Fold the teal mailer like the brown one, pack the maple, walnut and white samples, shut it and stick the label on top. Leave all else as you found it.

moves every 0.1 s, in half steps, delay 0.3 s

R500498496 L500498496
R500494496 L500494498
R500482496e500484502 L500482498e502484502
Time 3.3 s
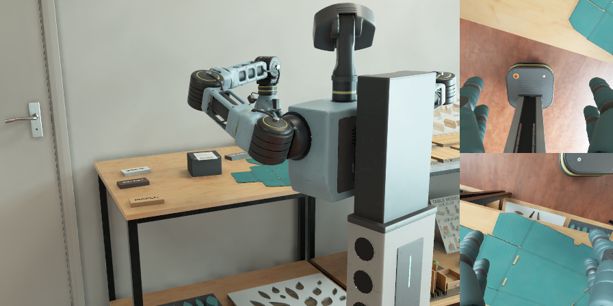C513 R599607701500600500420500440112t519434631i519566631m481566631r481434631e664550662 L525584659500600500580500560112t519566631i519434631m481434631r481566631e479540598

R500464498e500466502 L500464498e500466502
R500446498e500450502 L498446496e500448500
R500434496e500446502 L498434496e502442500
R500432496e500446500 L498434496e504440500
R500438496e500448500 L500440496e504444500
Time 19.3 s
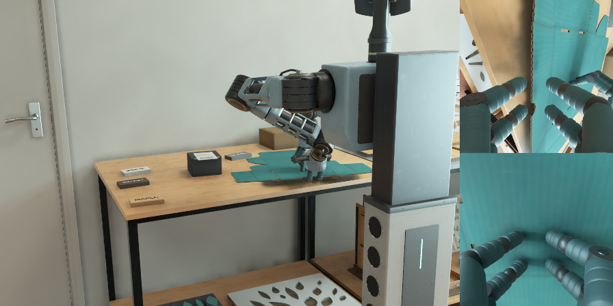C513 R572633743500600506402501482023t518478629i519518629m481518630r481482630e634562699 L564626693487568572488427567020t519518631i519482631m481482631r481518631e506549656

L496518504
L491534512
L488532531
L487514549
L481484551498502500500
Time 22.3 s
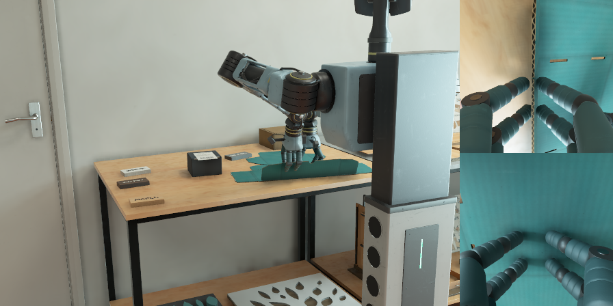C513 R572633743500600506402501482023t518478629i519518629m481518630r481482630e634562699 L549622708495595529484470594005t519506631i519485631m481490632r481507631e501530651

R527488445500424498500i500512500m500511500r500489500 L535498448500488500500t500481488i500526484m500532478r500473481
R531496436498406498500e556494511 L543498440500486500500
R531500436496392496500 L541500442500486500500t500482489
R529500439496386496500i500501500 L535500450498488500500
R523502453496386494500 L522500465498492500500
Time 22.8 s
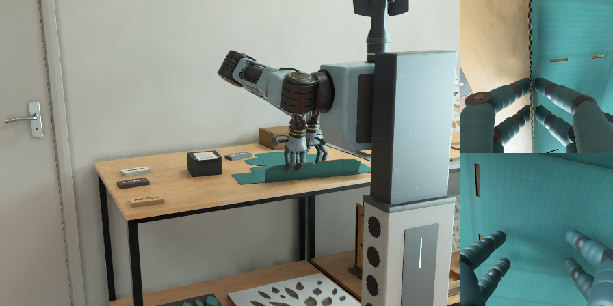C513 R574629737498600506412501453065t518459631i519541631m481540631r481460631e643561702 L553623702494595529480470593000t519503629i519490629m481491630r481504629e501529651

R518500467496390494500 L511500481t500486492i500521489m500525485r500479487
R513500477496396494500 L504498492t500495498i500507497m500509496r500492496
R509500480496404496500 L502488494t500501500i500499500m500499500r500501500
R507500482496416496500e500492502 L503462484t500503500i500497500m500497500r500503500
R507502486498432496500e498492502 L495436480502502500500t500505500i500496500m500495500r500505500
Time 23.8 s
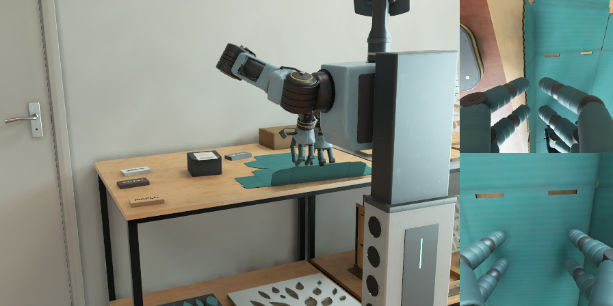C513 R581631723500600500526500403067t518458631i519542631m481541631r481459631e653559703 L555613694494595530477469592014t519513630i519483630m481484631r481512630e500524648

Rr500499500 L392528612537584490500e451584449
L402532619537580490500e473592477
Rt501500501e494514498 L407528621536576492500e492608498
Rr500499501 L416534612536570492500e511628517
Rm500501501 L425548602534566492500e538632542
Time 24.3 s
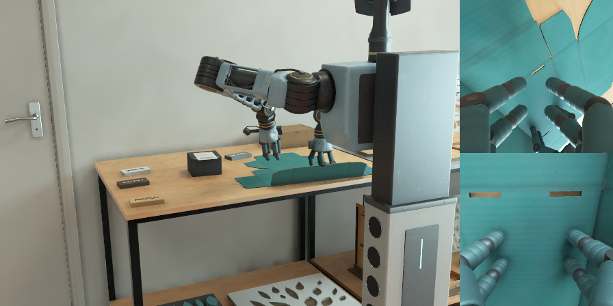C513 R581633723500600500528500404068t518458630i519542631m481541631r481458631e652560703 L532613714522587544523451584020t519518631i519482631m481482631r481518631e483532631

L437566589529558489500
Ri500499501 L463578562520538491500
L486578535
Rr500498501 L501556516
Ri500498501m500500501 L504530508
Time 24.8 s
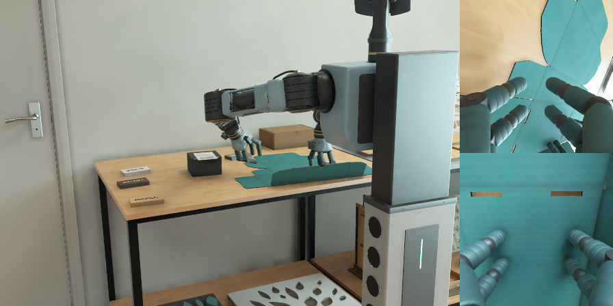C513 R581633723500600500528500404068t519459631i519543631m481542631r481459631e652560703 L515623737551574544555432549020t519518631i519482631m481482631r481518631e491560640

Rt500498501
L502506502500500500500
Rr500497501
Ri500498501
hold
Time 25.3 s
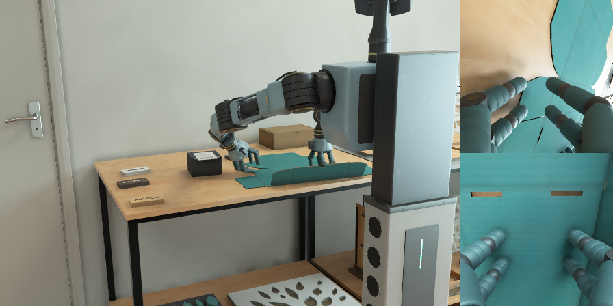C513 R581633723500600500528500404068t519459631i519543631m481542631r481459631e652560703 L515630739553572545555430546020t519518631i519482631m481482631r481518631e496565643

Rt500498500m500501501r500497500
L500502504
hold
hold
L500502504
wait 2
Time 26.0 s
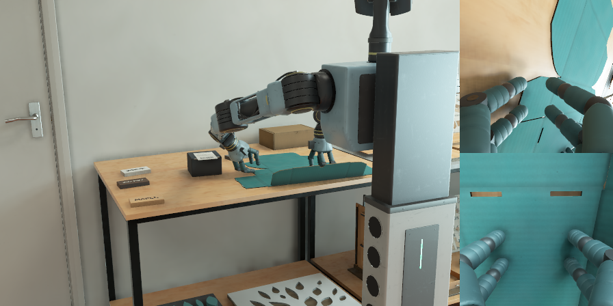C513 R581633723500600500528500404068t519458631i519542631m481542631r481458631e652560703 L515630739553572545555430546020t519518631i519482631m481482631r481518631e496565643

L498502502
Rm500502501 L490502503
L484502503
Ri500498501 L486502503
Rt500498500
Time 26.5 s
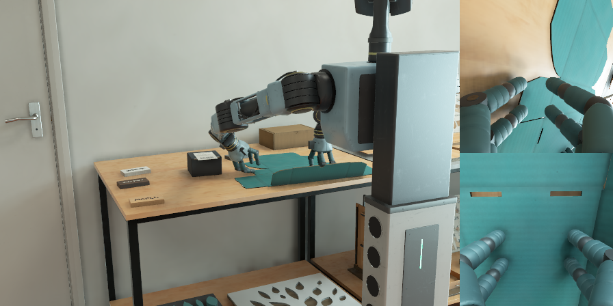C513 R581633723500600500528500404068t519458631i519542631m481541631r481458631e652560703 L515630739553572545555430546020t519518631i519482631m481482631r481518631e497565644

hold
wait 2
L504506504
Rm500503501r500497500 L508510504
L508510504
hold
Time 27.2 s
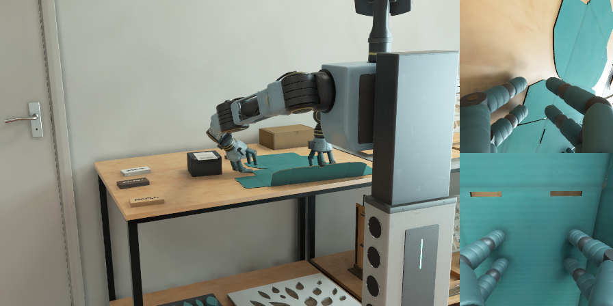C513 R581633723500600500528500404068t519458631i519542631m481541631r481458631e652560703 L513630740553572545555430546020t519518631i519482631m481482631r481518631e497566644

hold
L502504502
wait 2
Rr500497501
Rt500497501m500504501 L504504504
hold
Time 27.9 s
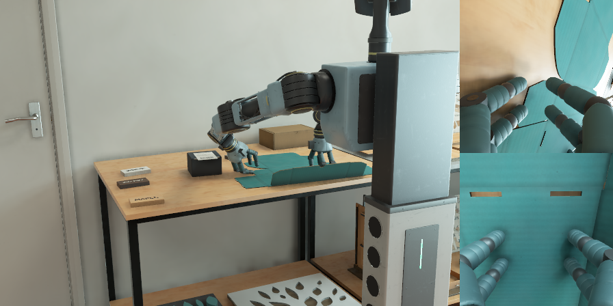C513 R581633723500600500528500404068t519458631i519542631m481541631r481458631e652560703 L514631740553572545555431546019t519518631i519482631m481482631r481518631e498566645

hold
Ri500498501 Lm500500501
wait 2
L506500504
Rm500505500 L508494506
L508488506m500501500
L508484504
Ri500498500 L508480504m500505499
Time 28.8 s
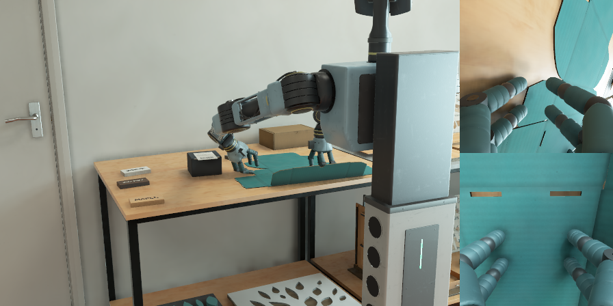C513 R581633723500600500528500404068t519458631i519542631m481541631r481458631e652560703 L514631740553572545555431546019t519518631i519482631m481481632r481518631e498566645

Rt500497500m500505500r500496500 L510476505m500506498
L514470505m500507498
L520464507m500508498
L528462509m500509498
Rr500496500 L535462512m500510498
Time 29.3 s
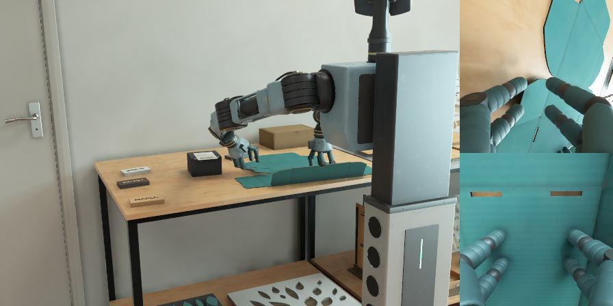C513 R581633723500600500528500404068t519458631i519542631m481542631r481458631e652560703 L515627740553572545556431546019t519518631i519482631m481477632r481518631e497564644

Ri500497501 L543466514m500510498
L543472514500502500500
Rm500506501 L528478503496510504500
L503488490491520510500m500499501
L483510479493522510500m500496501
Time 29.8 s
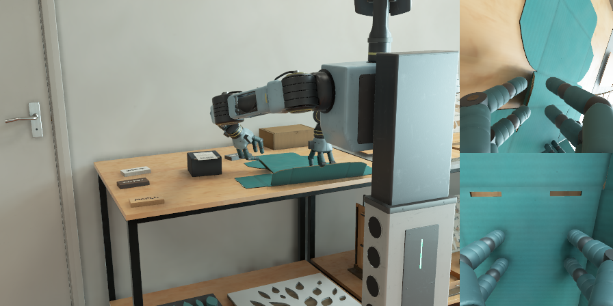C513 R581633723500600500528500404068t519458631i519542631m481541631r481458631e652560703 L521618741553572544556431546019t519518631i519482631m481487629r481518631e494560644

Rt500497500 L471534474496518506500m500495501
L469552474498514502500m500495501
L467556476498512500500
L477540485m500498501
L488522491500504500500
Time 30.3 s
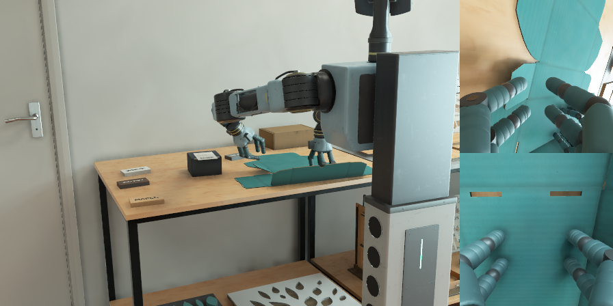C513 R581633723500600500528500404068t519458631i519542631m481542631r481458631e652560703 L520619738554576535564435541019t519518631i519482631m481485630r481518631e495558645

Rm500506500
hold
Rm500507500
hold
L506512504
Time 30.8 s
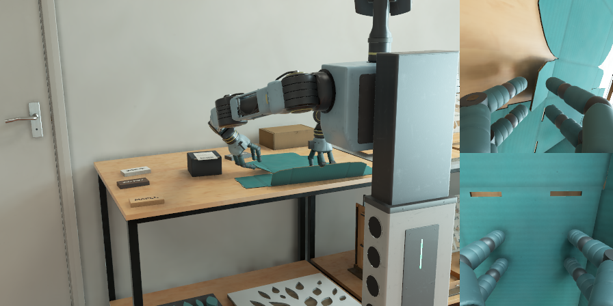C513 R581633723500600500528500404068t519458631i519542631m481542631r481458631e652560703 L517625735556576533566435538019t519518631i519482631m481482631r481518631e496562645

L520530505
L534532508500502502500
L543516512500504504500
L545492512501510510500
L544470508503516520500
L544462500506518536500t500495500i500505500m500505500r500496500
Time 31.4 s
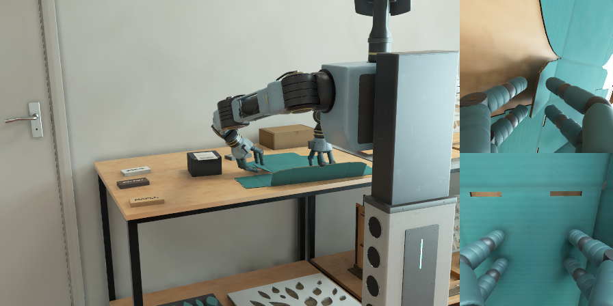C513 R581633723500600500528500404068t519458631i519542631m481542631r481458631e652560703 L521629736555577532567436538019t519518631i519482631m481482631r481518631e499564646

L551466491511514555500m500501500
Rr500497501 L555480487516506569500t500495500i500505500r500496500
L553496491518498577500t500495500i500500499r500496500
L540504496517494565500t500495500i500500499r500496500e530426536
Rt500497501 L524504501512496541500t500495500r500496500
